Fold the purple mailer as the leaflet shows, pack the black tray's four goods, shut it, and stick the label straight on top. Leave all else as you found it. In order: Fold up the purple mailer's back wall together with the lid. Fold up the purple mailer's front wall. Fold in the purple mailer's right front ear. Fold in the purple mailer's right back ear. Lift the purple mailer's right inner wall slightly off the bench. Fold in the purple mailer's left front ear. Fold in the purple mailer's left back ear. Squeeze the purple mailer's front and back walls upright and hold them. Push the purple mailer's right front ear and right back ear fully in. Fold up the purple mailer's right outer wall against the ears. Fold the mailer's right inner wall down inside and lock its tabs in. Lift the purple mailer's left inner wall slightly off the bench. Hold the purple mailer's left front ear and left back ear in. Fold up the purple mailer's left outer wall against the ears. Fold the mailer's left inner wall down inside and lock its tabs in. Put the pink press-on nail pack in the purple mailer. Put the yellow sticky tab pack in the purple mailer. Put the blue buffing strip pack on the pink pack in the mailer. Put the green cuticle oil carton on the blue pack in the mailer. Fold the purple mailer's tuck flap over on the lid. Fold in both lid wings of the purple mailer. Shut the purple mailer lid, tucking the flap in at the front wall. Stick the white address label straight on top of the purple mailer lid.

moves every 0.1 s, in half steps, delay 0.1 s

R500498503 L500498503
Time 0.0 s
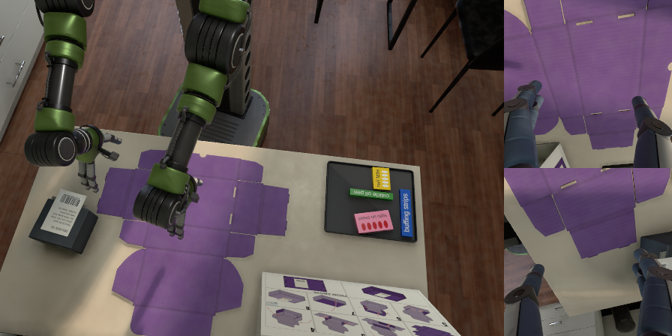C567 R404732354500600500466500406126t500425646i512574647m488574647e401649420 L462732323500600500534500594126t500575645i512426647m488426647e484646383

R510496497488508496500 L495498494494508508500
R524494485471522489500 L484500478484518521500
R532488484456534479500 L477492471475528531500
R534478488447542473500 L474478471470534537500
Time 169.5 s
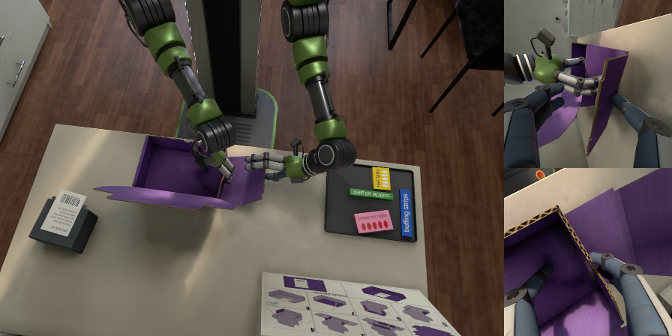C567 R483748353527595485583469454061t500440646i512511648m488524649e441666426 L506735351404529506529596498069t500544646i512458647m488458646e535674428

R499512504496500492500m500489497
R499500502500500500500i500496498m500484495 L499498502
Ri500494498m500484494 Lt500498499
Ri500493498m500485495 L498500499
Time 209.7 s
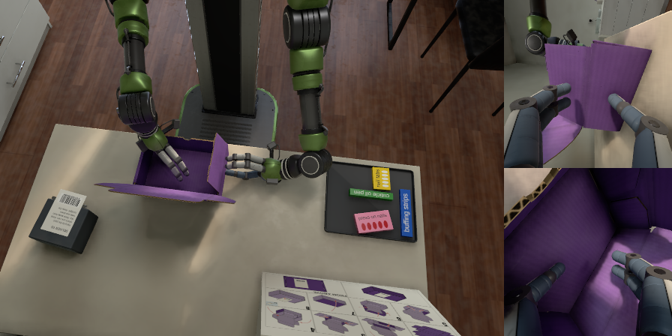C567 R450746355544575451551434445068t500458645i512543646m488542647e421676456 L490739354400495504495600500053t500538646i512467647m488467647e535671419

hold
Lt500499499
Lt500498499
Rt500471497 L493500500500498497500t500497499
L490498500498492486500
L486496502495484469500t500496500
L482494504492476457500
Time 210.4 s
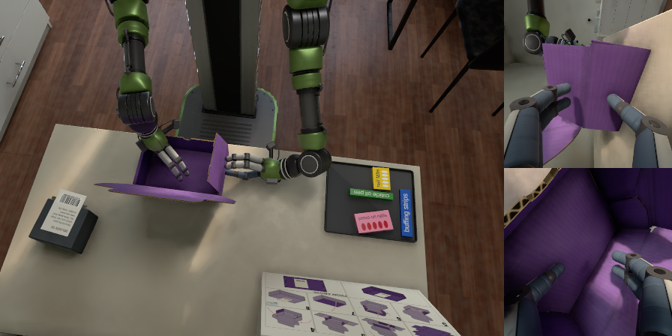C567 R450746355544575451551434444068t500458645i512543646m488542647e421676456 L489740354400499502499600500052t500536645i512467647m488467647e534673425

L478492506488470446500
L474490508483462432500
Rt500471498 L471490509476458422500t500499500
L468492509470460413500
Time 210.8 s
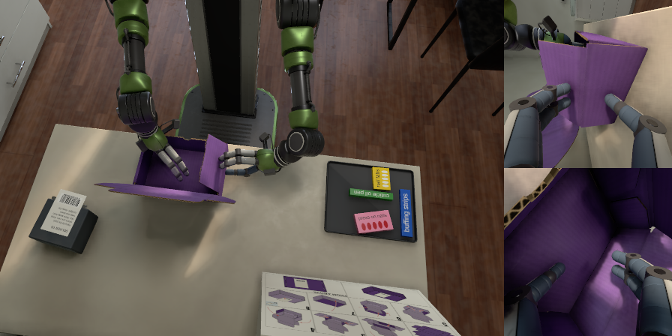C567 R450746355544575451551434445068t500458645i512543646m488542647e421676456 L486740355406530486531595496050t500533645i512466646m488467647e530677447

L470498507467466411500t500501500
L472506501467478411500i500503500
L478514496472488414500
Rt500470497 L485520494481496418500i500504500
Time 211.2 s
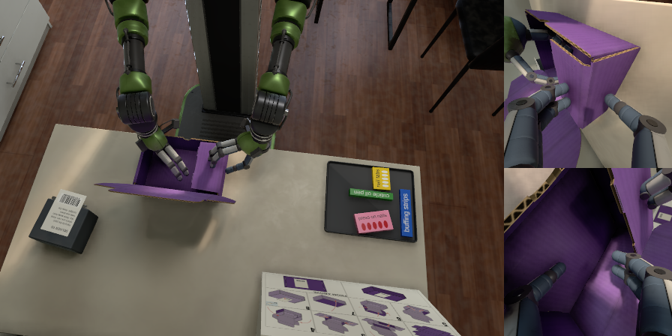C567 R450746356544575451551434445067t500459645i512543646m488542647e421676456 L482741357433566465572569492051t500534645i512465647m488467647e533676457

L493524492489500427500
L500524493497502438500i500504500
L503518492499502452500i500504500
Rt500469497 L502512494501502468500i500504500
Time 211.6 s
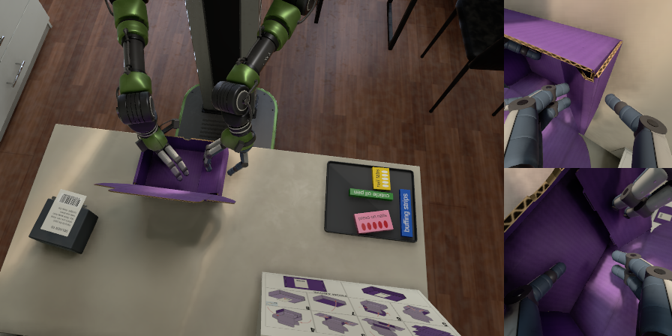C567 R450746356544575451551434445067t500459645i512543646m488542647e421676456 L482745356462584460592537489050t500534645i512466647m488467647e531677451

hold
Rt500469496
hold
Rt500468496
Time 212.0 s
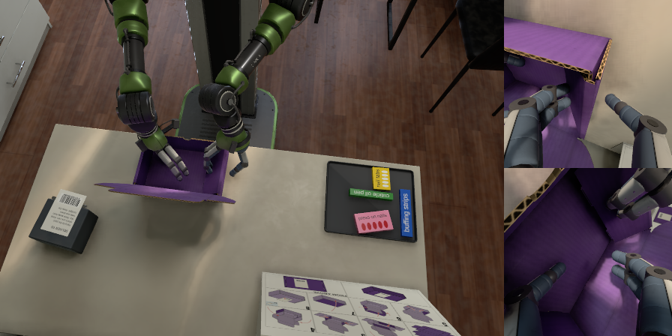C567 R450746356544575451551434445067t500459645i512543646m488542647e421676456 L483746356470587461595527488050t500534645i512467647m488467647e530677449

hold
Lt500495500i500501500m500505500
L501504496502500497500
L500506493502500494500t500495500i500501500m500505500
L500506493504502491500t500495500i500501500m500501500
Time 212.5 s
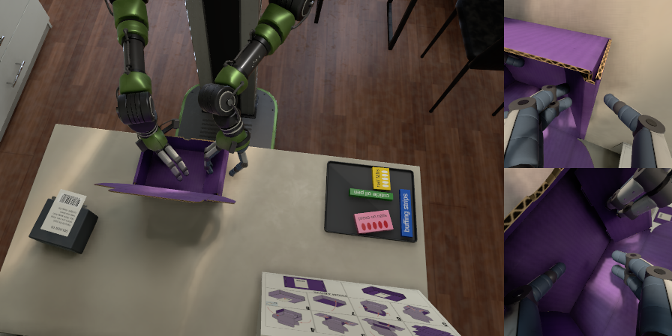C567 R450746355544575451551434445067t500459645i512543646m488542647e421676456 L483746356471588461596527488045t500530645i512466647m488470647e529677449

Rt500468496 L500506493504502491500t500495500
L500504493504502491500t500495500
L500504493504500491500t500495500i500501500
Rt500467496 L499506492504500491500t500495500i500501500
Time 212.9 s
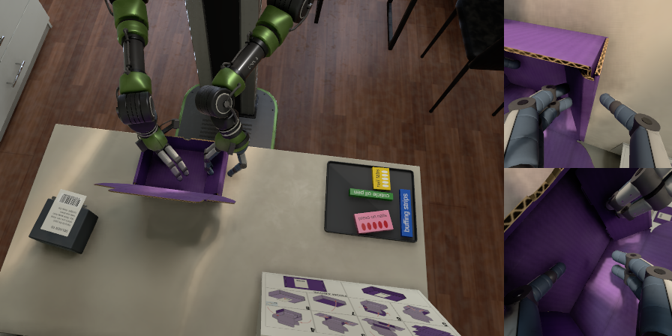C567 R450746355544575451551434445067t500459645i512543646m488542647e421676456 L483746355475590464597522488039t500524645i512466647m488470647e528677447

L499506492504500491500t500495500i500501500m500501500
L499506492504502491500t500495500
L500506493504502491500t500495500
L500506493506502489500t500495500i500501500
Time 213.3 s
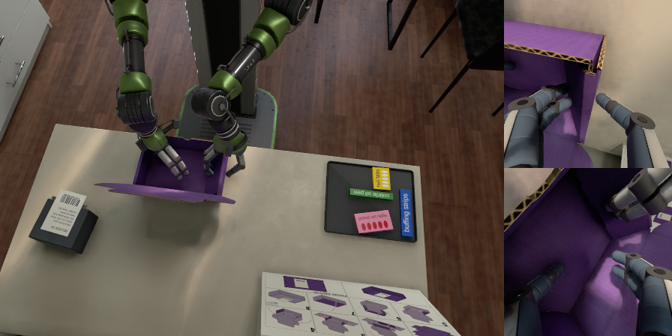C567 R450746355544575451551434445067t500458645i512543646m488542647e421676456 L483747354479592466598517487033t500518645i512466647m488469647e526676444

Rt500467495 Lt500495500
L499504494t500495500
L499502494503500500500t500497499i500503500m500504499
L501498496502500507500t500488494i500511498m500512497
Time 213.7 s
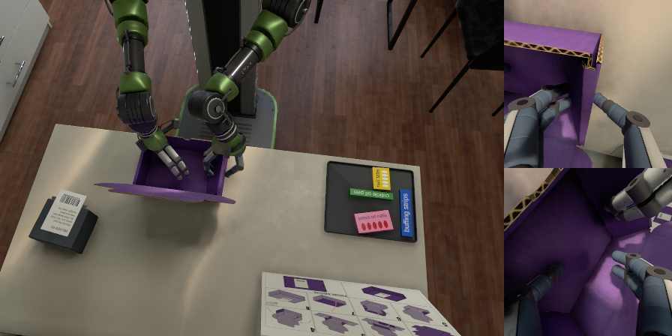C567 R450746355545575451551434445068t500458645i512543646m488542647e421676456 L483747354482593468598515487029t500514646i512466647m488469647e525676443

Rt500467496 L501494496503500512500t500480489i500519496m500520495
L501492496503500520500t500477487i500521495m500522494
L501488496503500522500t500477488m500519495
Rt500468496 L500484497502500524500t500477488m500517495
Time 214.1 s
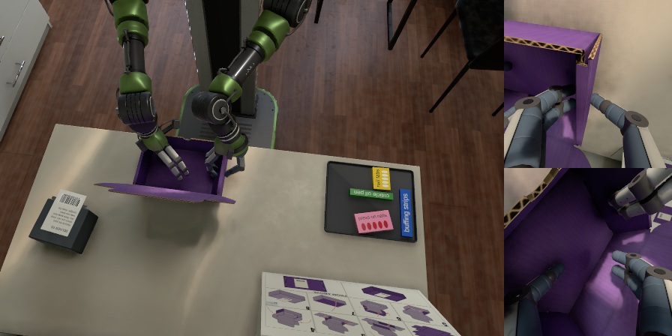C567 R450746355544575451551434444068t500458645i512543646m488542647e421676456 L484747354474592469597523488016t500510643i512477645m488478646e527676444

L500482497502500521500
L497484498501500516500i500512497m500518494
hold
hold
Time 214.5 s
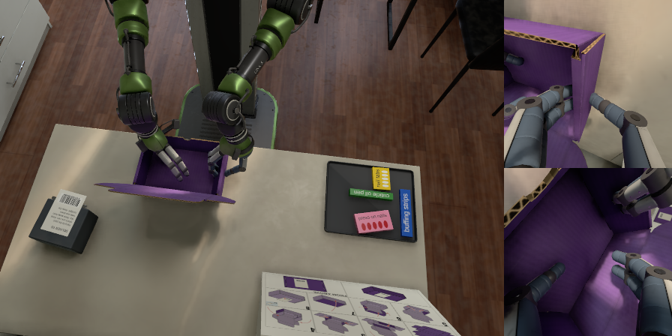C567 R450746355544575451551434444068t500458645i512543646m488542647e421676456 L484746354466589470594532488014t500509643i512478645m488478646e528677446

hold
Rt500469496
hold
Rt500469497
hold
L497492498499498504500
L500490497500498510500
L502490497501500516500
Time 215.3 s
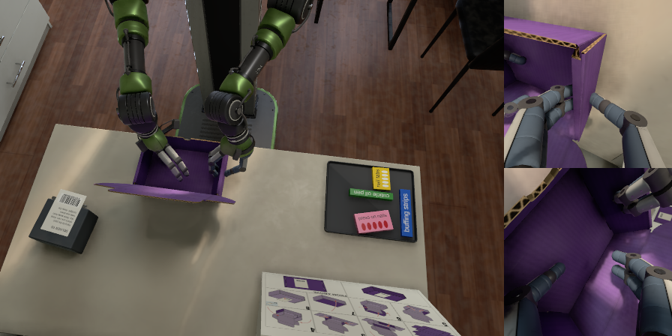C567 R450746355544575451551434444068t500458645i512543646m488542647e421676456 L484746354465589470594533488014t500509644i512478645m488478646e528677447

Rt500470497 L505490496502500521500
L505490496502500521500
L505490496503500520500t500477488i500512496m500520492
L504492498501500516500
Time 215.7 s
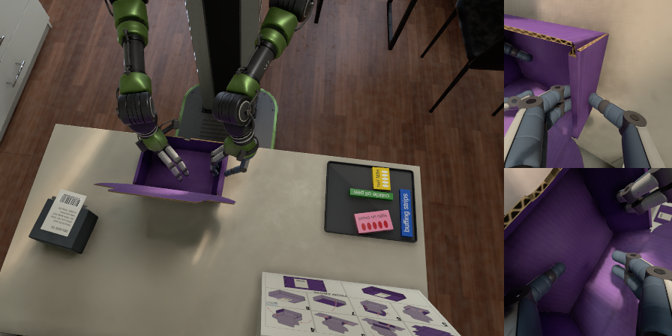C567 R450746355544575451551434445067t500458645i512543646m488542647e421676456 L485745353455585472590543488013t500508643i512478646m488477647e529677448

hold
hold
L501494498500498503500
hold
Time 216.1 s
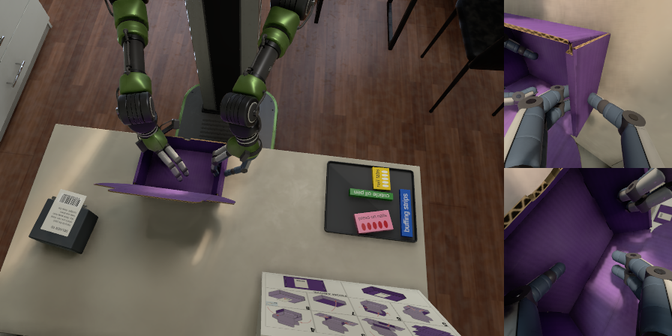C567 R450746355544575451551434445067t500458645i512543646m488542647e421676456 L485745353453583472588546489013t500507643i512478646m488477647e530677449

hold
L498500499500500500500t500479489i500513495m500522491
Rt500470497
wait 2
L498500499500500500500
hold
Rt500471497
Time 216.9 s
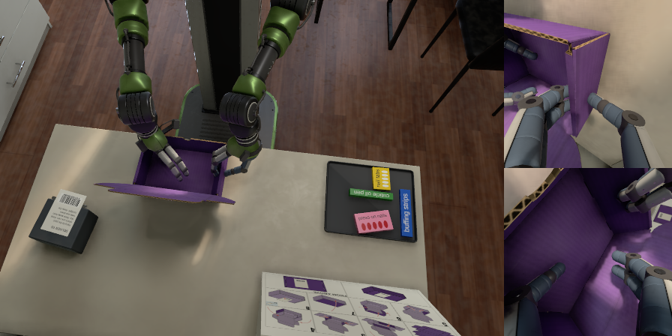C567 R450746355544575451551434445067t500459645i512543646m488542647e421676456 L485745353453584471588545488013t500507643i512478646m488477647e530677449

Rt500471498
hold
L498502499500500500500
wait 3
Rt500470497 Lt500488494i500509497m500514495
Lt500498499i500502499m500503499
Lt500501500i500499500m500499500
Lt500502500i500498500m500498500
Lt500503500i500497500m500497500
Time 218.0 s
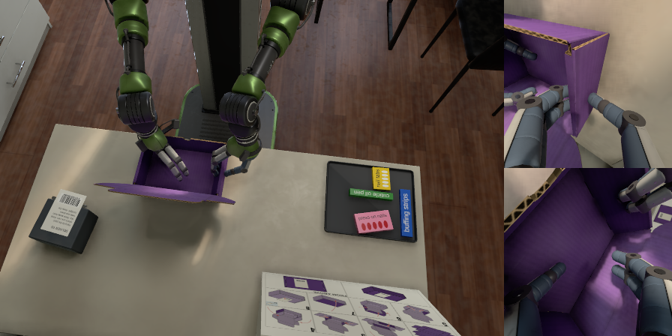C567 R450746355544575451551434445067t500459645i512543646m488542647e421676456 L485745353453584471588545488018t500509644i512475646m488474647e530677449

Rt500469497 Lt500509500i500495500m500495499
L500502497t500518501i500493500m500494499
Lt500518501i500493500m500495499
Lt500510501i500494500
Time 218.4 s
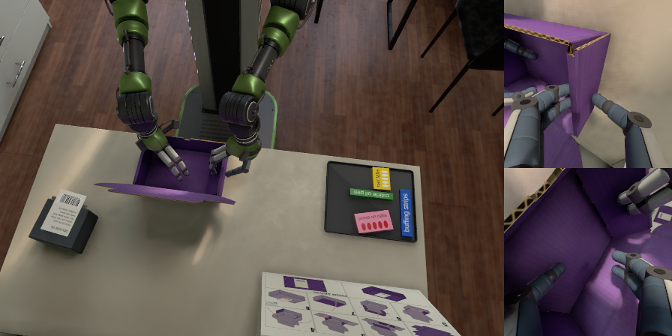C567 R450746355544575451551434445067t500459645i512543646m488542647e421676456 L485745354453583471588545488040t500524645i512466646m488468646e530677449

Lm500498500
Li500498501
Li500500501m500501500
Rt500468496 Li500501500m500502500
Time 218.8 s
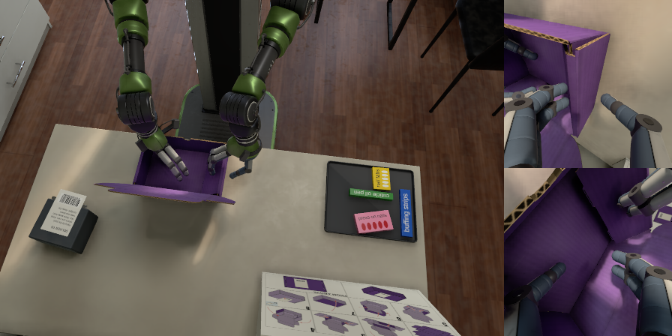C567 R450746355544575451551434445067t500459645i512543646m488542647e421676456 L485745353453583471588545488047t500527645i512462647m488465646e530677449

Li500503500m500503500
Li500504500
Lm500504500
Li500504500
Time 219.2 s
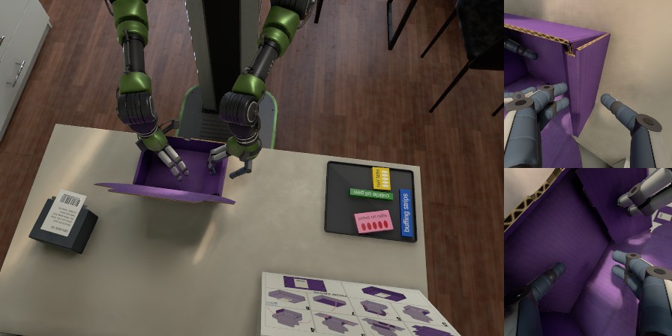C567 R450746355544575451551434445067t500459645i512543646m488542647e421676456 L485745353453583471588545488046t500527645i512463647m488466646e530677449

Li500504500m500504500
Li500504500m500504500
Rt500468496 Li500504500m500504500
Li500504500m500504500
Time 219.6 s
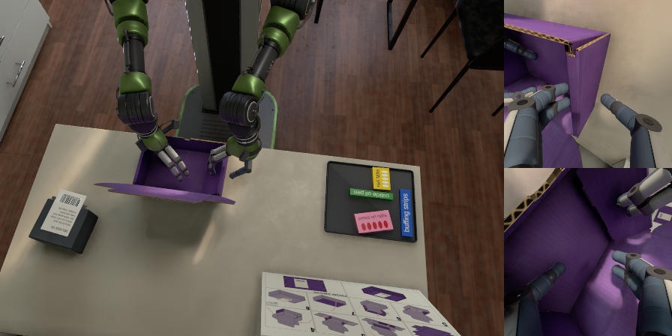C567 R450746355544575451551434445067t500459645i512543646m488542647e421676456 L485745353453583471588545488044t500527645i512465647m488467647e530677449

Lm500504500
Li500504499
hold
hold
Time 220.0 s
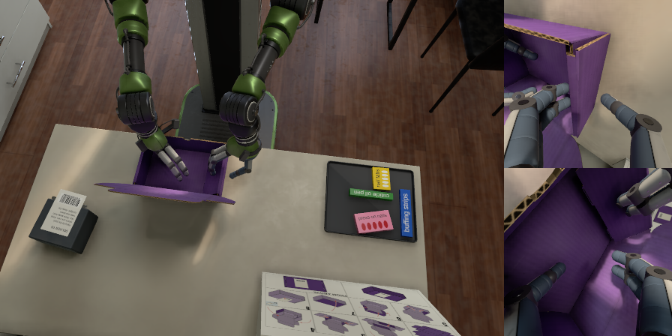C567 R450746355544575451551434445067t500459645i512543646m488542647e421676456 L485745353453583471588545488043t500527645i512466647m488468647e530677449

hold
Rt500467496
hold
hold
Lm500503499
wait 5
Li500502499
hold
hold
hold
Rt500466495 Li500502500
hold
hold
hold
hold
Li500502500m500504499
hold
hold
hold
Rt500467496
hold
L497504498499498494500
L490510500498498479500
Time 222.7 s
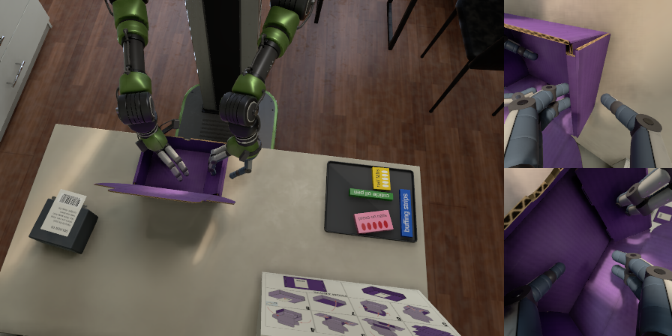C567 R450746355544575451551434445068t500458645i512543646m488542647e421676456 L485745353454584471588545488043t500527645i512466646m488468646e530677449

Rt500468496 L482516501497498460500
L479522502495500449500m500503500
L478522499493500445500
L481522498495500446500
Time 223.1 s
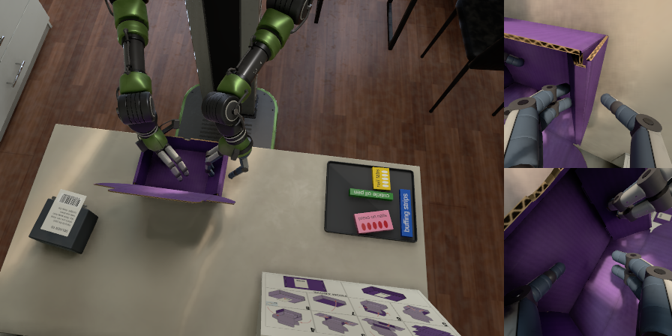C567 R450746355544575451551434445068t500458645i512543646m488542647e421676456 L483748354474592469596523488042t500527645i512467646m488470646e526676444

L484518498497500453500
L490514497501500466500m500501500
L492510497502500477500i500500501m500500501
hold
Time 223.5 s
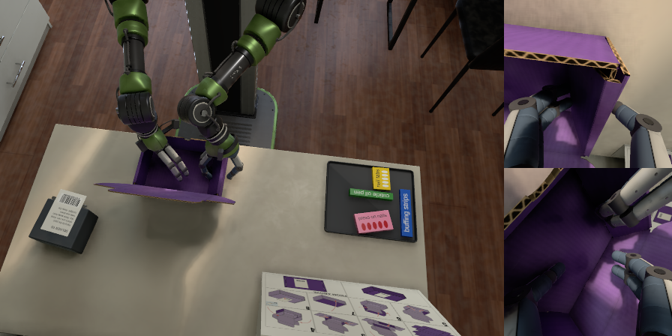C567 R450746355544575451551434445068t500458645i512543646m488542647e421676456 L481750354494595468599502488042t500527645i512467647m488470646e520675438

Lm500499501
Lm500499500
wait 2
Li500501499
hold
L501504498
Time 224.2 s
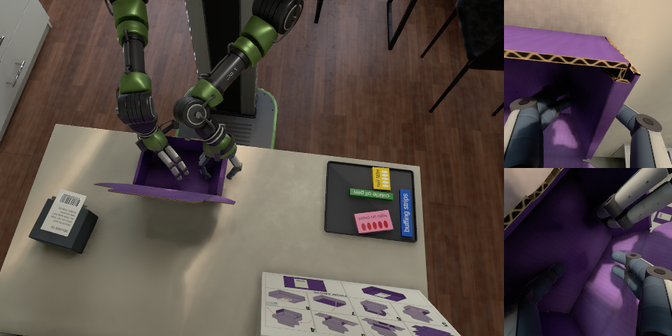C567 R450746355544575451551434445068t500458645i512543646m488542647e421676456 L481751354496595469599500488043t500527645i512466647m488469647e519675437

Lm500499500
hold
Li500501500
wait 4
Rt500469496
hold
hold
hold
Lt500496501m500506500
L502502497502500501500i500501500
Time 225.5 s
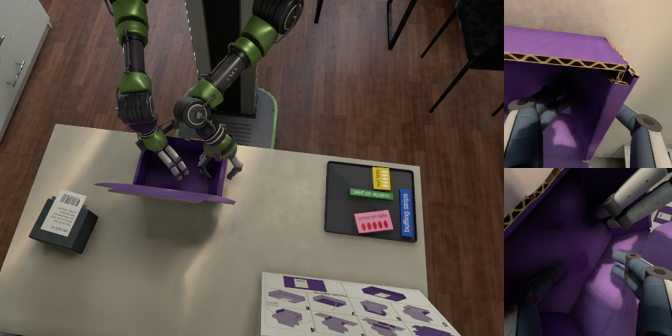C567 R450746355544575451551434445067t500458645i512543646m488542647e421676456 L481751354496595469599500488043t500527645i512466647m488468647e519675437

Lt500495500i500500501m500502500
L505500496t500494500i500499500m500499500
Lt500494500m500499499
L504500498t500495500
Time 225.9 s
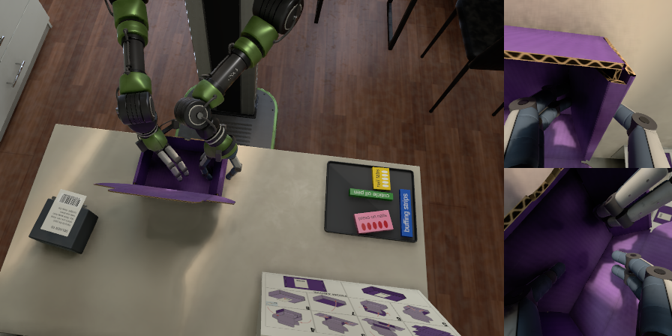C567 R450746355544575451551434445067t500458645i512543646m488542647e421676456 L482751354496595469599500488036t500520646i512465647m488468647e520675437

L504500498499500502500t500494500i500501500
Rt500469497 L504500498t500494500i500501500m500501500
L505500496t500497500
L504500498502500501500t500492496i500509498m500509498
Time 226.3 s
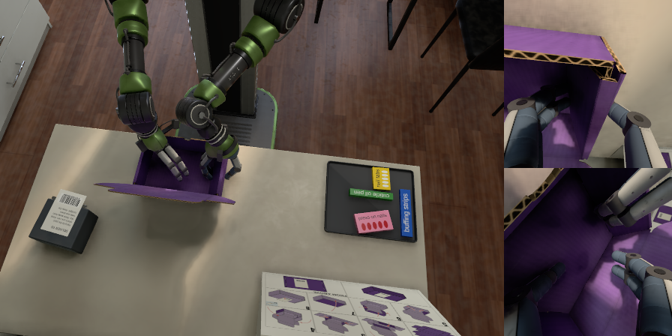C567 R450746355544575451551434445067t500458645i512543646m488542647e421676456 L483751354495595469599501488032t500515646i512464647m488467647e520675438

Lt500483491i500517497m500517496
L501502498502500501500t500477486i500522494m500523493
L500500497501500506500t500479488i500516496m500518495
L501498498502500511500t500478489i500517496m500519495
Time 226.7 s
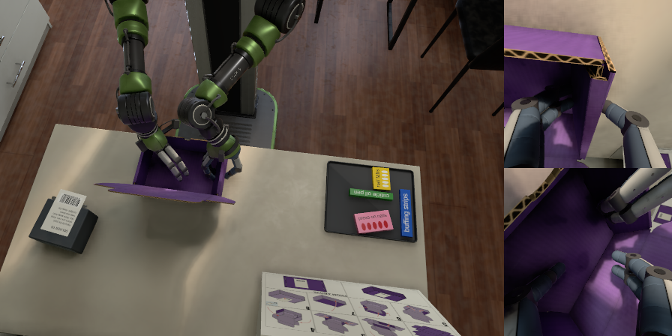C567 R450746355544575451551434445067t500458645i512543646m488542647e421676456 L483751354494595470599502487021t500511643i512472645m488474645e521675438

L501496498502500517500
L498496499502500517500
L496494499502500514500t500479489i500513496m500516495
Lt500479489i500511497m500515495
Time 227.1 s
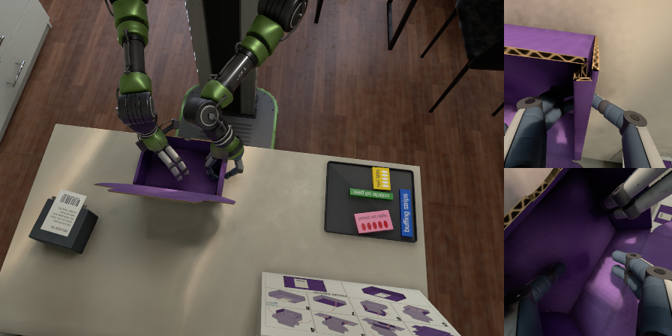C567 R450746355544575451551434444067t500458645i512543646m488542647e421676456 L484751354487595471599509488010t500507642i512480645m488480645e523676440

L493494500t500479489m500514495
Lt500479489m500513495
Lt500479489m500512496
Rt500470497
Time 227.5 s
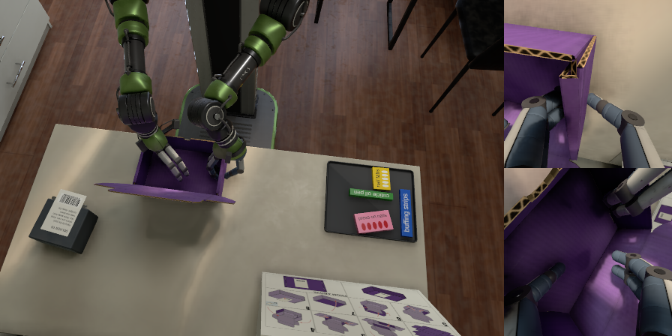C567 R450746355544575451551434444067t500458645i512543646m488542647e421676456 L485751354485595471599512488004t500505643i512484644m488483645e523676440

hold
Lm500513495
R499524504t500467496i500503500m500503500 Lt500481489m500512495
R500506503t500458492i500511500m500512500 L494494498500500507500t500482491i500504499m500511496
R502484501t500454490i500515500m500515500 L498494499500500510500t500484491i500503499m500510496
R501462506t500455489 L500494497500500510500
R499444512498496496500 L502494497500500507500t500485492i500507498m500514495
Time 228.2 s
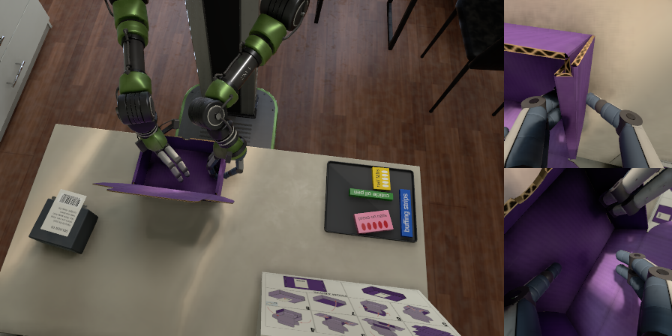C567 R450743354545575451551434445093t500443645i512554647m488554647e421676456 L484751354482594472598515488004t500502643i512481645m488481646e524676441

R522428504494480488500 Lt500487494m500516495
R551414488488462479500t500493497
R577408473483444472500t500520508 Li500509497
R590414462477434468500t500526510
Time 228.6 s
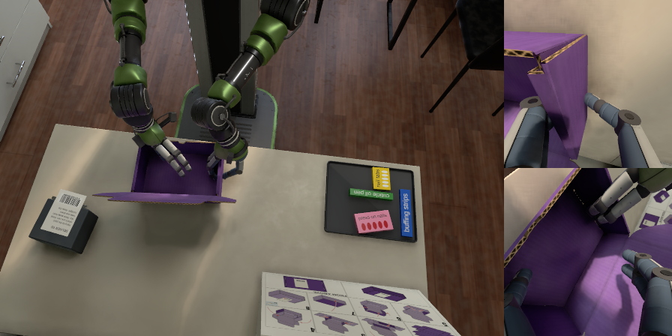C567 R456731353558569456553427456124t500417638i512557646m488557647e421676456 L484750353480594471598517488004t500502643i512480645m488481646e525676442

R599426451470428463500t500523507
R602438446464426461500t500513503
R601452455461432461500
R594466470463442465500 Lt500488494m500514494
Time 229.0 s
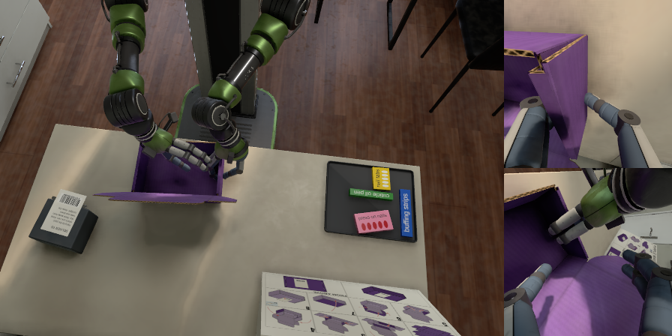C567 R471721347581551472549414485101t500439645i512558646m488558647e423675444 L485750353480594471598517488004t500502643i512480645m488481646e525676442

R580480490469456472500
R563490502476470479500
R541496505484482488500
hold
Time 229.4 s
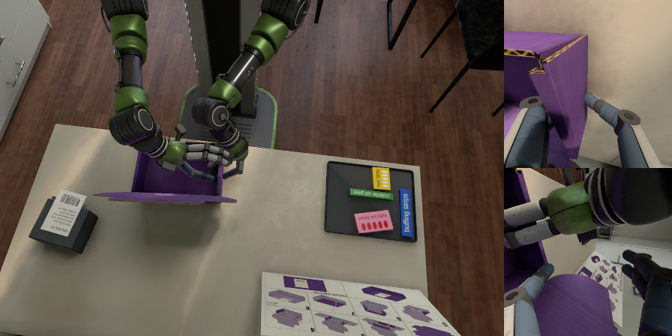C567 R484717345593533487535407512100t500441645i512558646m488558647e424673439 L485750353480594471598517488004t500502643i512480645m488481646e525676442

hold
hold
Lt500489495m500515494
hold
hold
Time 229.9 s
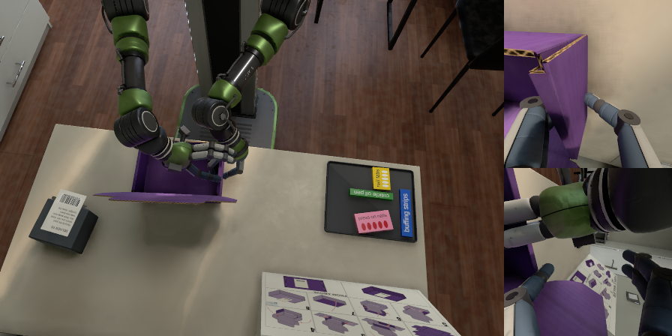C567 R485717345594533488534407514100t500441645i512558646m488558647e424673439 L485750353480594471598517488004t500502643i512480645m488481646e525676442

hold
L500496503
R500500503 L501496506
L501496506
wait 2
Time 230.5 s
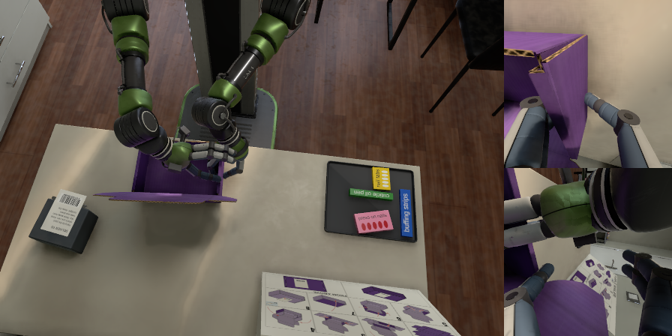C567 R485717345594533488534407513100t500441645i512558646m488558647e424673439 L485750353480594471598517488004t500502643i512480645m488481646e525676442

R500500503 L500498503
R499510502502496501500
R494518501502490504500
R492524501
R492526501
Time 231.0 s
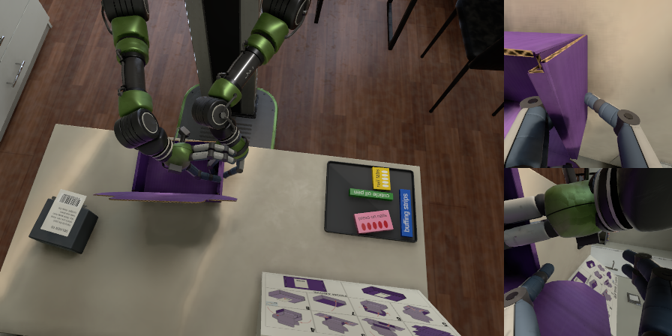C567 R485719345594534490535407514100t500441645i512558646m488558647e425673437 L485750354480594471598517488004t500502643i512480645m488481646e525676442

R493524502
R492522504
R492522504
R492520504t500495499
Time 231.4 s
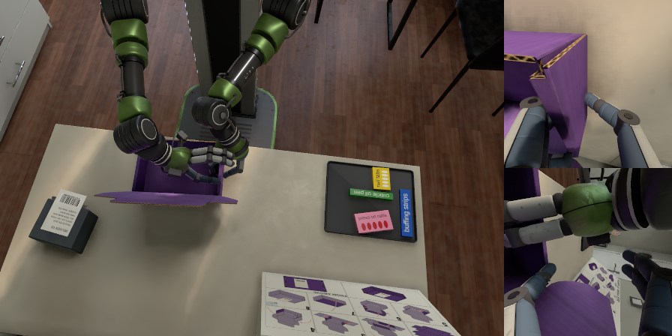C567 R484722345594534492535407515094t500446646i512558646m488558647e424673436 L485750354480594472598517488004t500502644i512480645m488481646e525676442

R494520505t500492499
R495518506t500488499
Rt500485498
R498512506t500482497
